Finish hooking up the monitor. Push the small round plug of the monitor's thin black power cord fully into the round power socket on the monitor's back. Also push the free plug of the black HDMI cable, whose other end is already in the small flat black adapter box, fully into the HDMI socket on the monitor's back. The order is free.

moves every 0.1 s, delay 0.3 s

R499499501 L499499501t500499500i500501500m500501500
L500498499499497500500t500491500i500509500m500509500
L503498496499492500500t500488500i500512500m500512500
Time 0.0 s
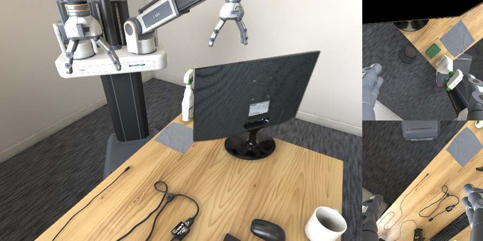C537 R429563402499600500598501520126t500425646i512574647m488574647e418511423 L546563470500600500402500479126t500575645i512426647m488426647e528513484

L505497494499487500500t500489500i500511500m500511500
L506497493498483499500t500492500i500511500m500511500
L506497492497482499500t500493500i500511500m500511500
L506497492497482500500t500494500i500511500m500511500
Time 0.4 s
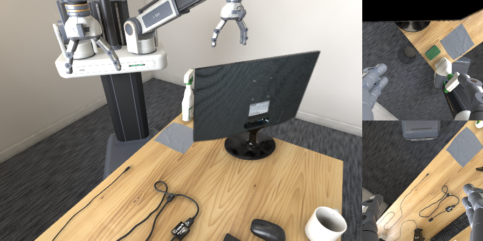C537 R429563402499600500598501520126t500425646i512574647m488574647e418511423 L548563469500600499404500472112t500565646i512436647m488436647e529512484

L507497492498482500500t500494500i500511500m500511500
L507497492498482499500t500494500i500511500m500511500
L507497491498482499500t500493500i500511500m500511500
L507497491497481499500t500492500i500511500m500511500
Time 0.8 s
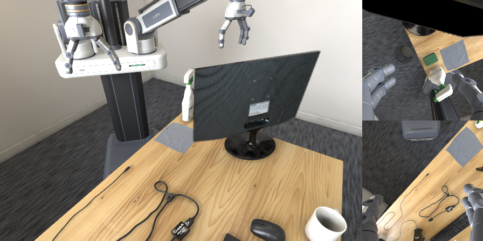C537 R429563402499600500598501520126t500425646i512574647m488574647e418511423 L551562465501600495415499447091t500557646i512449647m488449647e532512482

L507497492497482499500t500491500i500510500m500510500
L506497492498482500500t500491500i500505500m500505500
L506497491498482500500t500491500i500504500m500504500
L506497491497482499500t500491500
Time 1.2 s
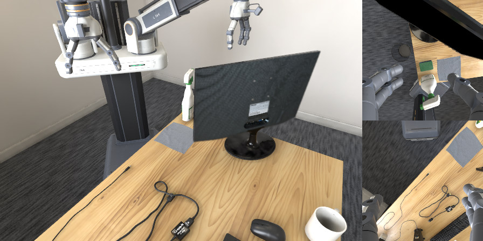C537 R429563402499600500598501520126t500425646i512574647m488574647e418511423 L554561461504600493433497426070t500549646i512461647m488461647e534511480

L507497492497482499500t500496499i500506499m500506499
L508497491498482500500t500483496i500515497m500515497
L509498489498482500500t500494499i500504499m500504499
L510500487498482500500t500500501i500496501m500496501
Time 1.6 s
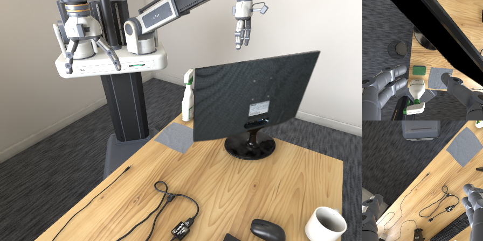C537 R429563402499600500598501520126t500425646i512574647m488574647e418511423 L557561457507599491455495411054t500538646i512466647m488466647e536510477

L511500486498481500500
L512500486498481501500t500504501
L512499486498482501500
L512499486498482500500
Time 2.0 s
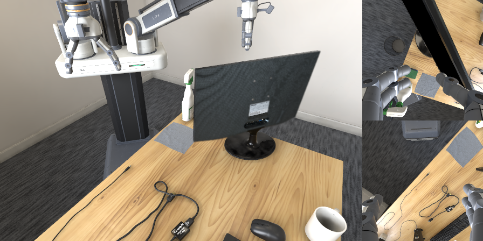C537 R429563402499600500598501520126t500425646i512574647m488574647e418511423 L562561452509599490481492402044t500532645i512471646m488471646e538510473

L512499485498482500500
L512500485498482500500
L512503485499484501500
L513508484500487501500
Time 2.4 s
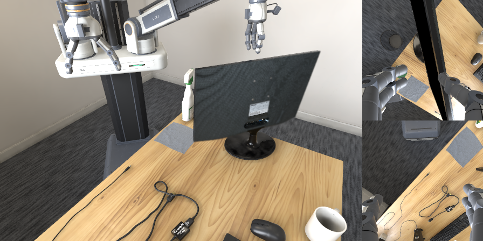C537 R429563402499600500598501520126t500425646i512574647m488574647e418511423 L568561445510599490509489401049t500534646i512468647m488468647e543510467

L510507488500492501500
L504503495
hold
hold
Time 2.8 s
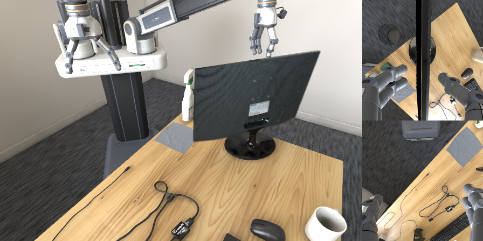C537 R429563402499600500598501520126t500425646i512574647m488574647e418511423 L574564438511599491530488405049t500534646i512468647m488467647e549512460

hold
hold
L499497501
L498496502
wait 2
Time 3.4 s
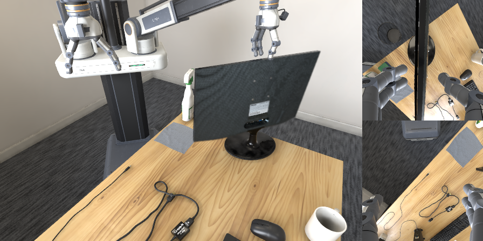C537 R429563402499600500598501520126t500425646i512574647m488574647e418511423 L574564437511599491531488406049t500534646i512467647m488467647e550513458

hold
L499505500500499500500t500495500i500506500m500506500
L499512500
L499515499501499501500t500494500
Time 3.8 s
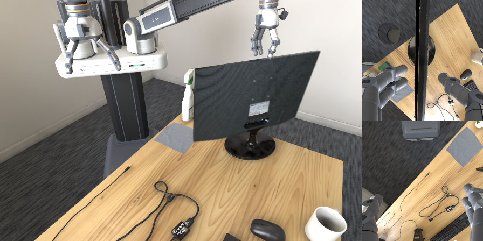C537 R429563402499600500598501520126t500425646i512574647m488574647e418511423 L574564437511599491531488406049t500534646i512467647m488467647e550512458

L499514499501499501500t500494499i500504499m500504499
L499508500t500486496i500510497m500510497
L499502501t500499500i500501500m500501500
Lt500503501i500498501m500498501
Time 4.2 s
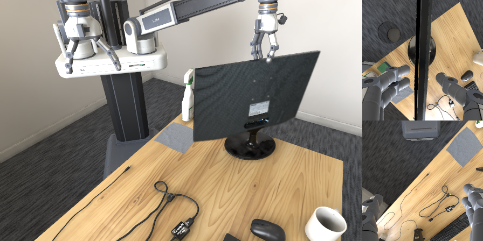C537 R429563402499600500598501520126t500425646i512574647m488574647e418511423 L574568437510599492532489406040t500530646i512473647m488473647e550516458

Lt500499501i500502501m500502501
Lt500496500
Li500505500m500505500
Lt500496500i500505500m500505500
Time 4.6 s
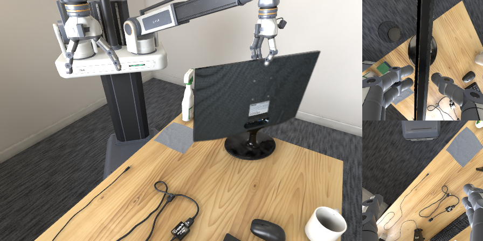C537 R429563402499600500598501520126t500425646i512574647m488574647e418511423 L574571437510599492533490406031t500524645i512476646m488476646e550518457

Lt500496500i500504500m500504500
Li500505500m500505500
Lt500496500i500505500m500505500
Lt500501500i500505500m500505500
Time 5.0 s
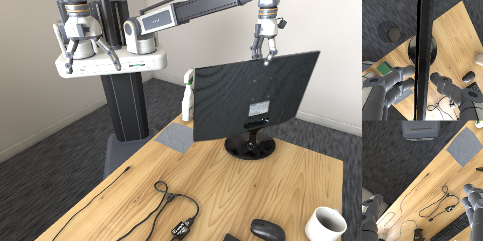C537 R429563402499600500598501520126t500425646i512574647m488574647e418511423 L574571437510599492533490406023t500520645i512480647m488480647e550518457

Li500505500m500505500
Lt500499500i500501500m500501500
Lt500485495i500510496m500510496
Lt500471486i500520490m500521490
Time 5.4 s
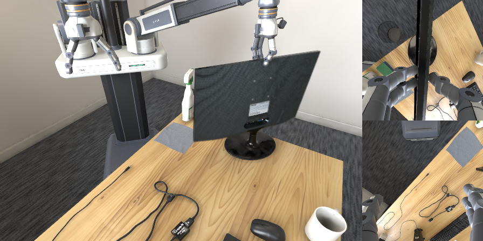C537 R429563402499600500598501520126t500425646i512574647m488574647e418511423 L574571437510599492533490406015t500518645i512485647m488485647e550518457

Lt500464477i500529484m500529484
hold
Lt500465478i500529484m500529484
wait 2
L499496501
L499494501
L499492501
L499491501
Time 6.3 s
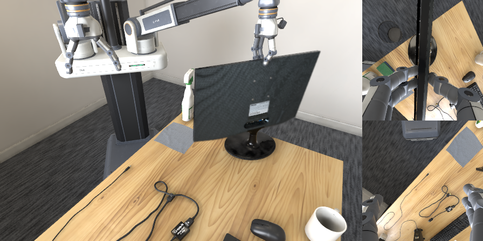C537 R429563402499600500598501520126t500425646i512574647m488574647e418511423 L574571437509599493533490406010t500515644i512488646m488488646e550518457

L499491501500504499500
L498491501500508499500
L498491500500512499500
L497491499501516498500
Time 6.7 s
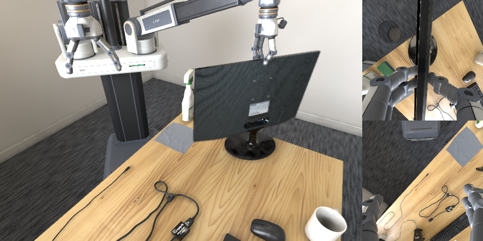C537 R429563402499600500598501520126t500425646i512574647m488574647e418511423 L574571437509599493532490406009t500515644i512488646m488488646e550518457

L497491498501519498500i500531482
L496491498501520498500i500531483m500527485
L496492498501520498500
L495492498501520498500
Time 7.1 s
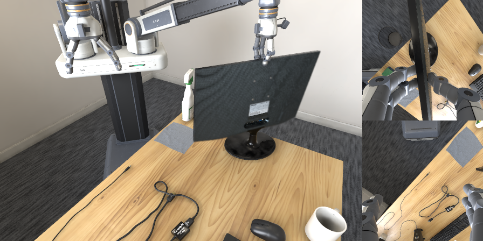C537 R429563402499600500598501520126t500425646i512574647m488574647e418511423 L574571437509599493514492401010t500514644i512485647m488489646e550518457

L496492500501520498500
L497492500501520499500
L497492500501519498500
L497492500501519497500i500533482m500525486
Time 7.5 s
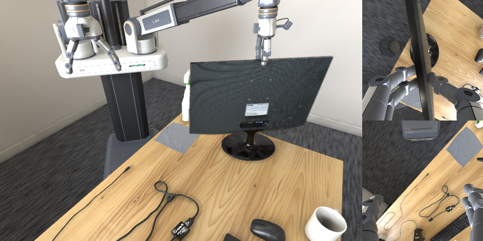C537 R429563402499600500598501520126t500425646i512574647m488574647e418511423 L573571435510599492488494401010t500515644i512485647m488490646e550518456

L496492499501520498500
L496493500501520498500
L497493500501520498500t500465477i500533482m500526484
L497493500501520498500
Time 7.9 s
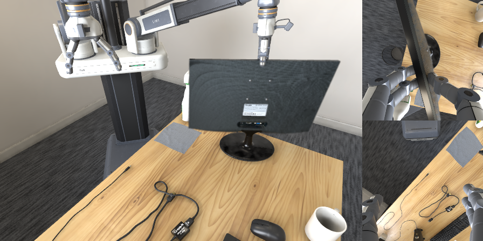C537 R429563402499600500598501520126t500425646i512574647m488574647e418511423 L573570434510599492466496406010t500515644i512484648m488491646e549518456

L497493499502520498500
L496493499502520498500
L496493500501521498500
L496493500501521498500
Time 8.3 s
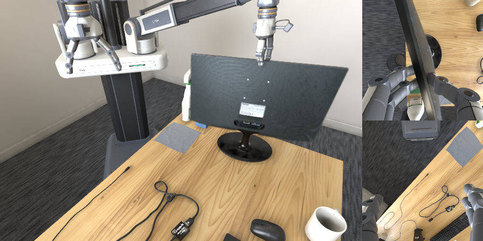C537 R429563402499600500598501520126t500425646i512574647m488574647e418511423 L572570433510599491439499420010t500515644i512484648m488491646e549518455

L497493500502520498500m500525485
L497493499502520498500
L497493499501520498500
L497493500501520498500
